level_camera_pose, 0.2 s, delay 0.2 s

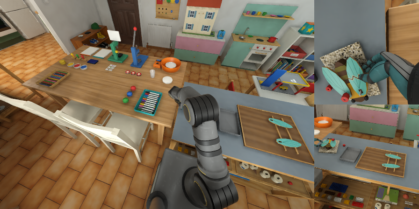R 238 625 459, 88 37 28, -35 93 -12, 16, tips 13 25 105, 18 54 105, 3 53 106. Base. Camera 671, 0 80 60, 100 0 0
R560656365588537528465593488016t500500500i500500500m500500500 B500500500

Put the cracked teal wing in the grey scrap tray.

R563656366588537529465593488016
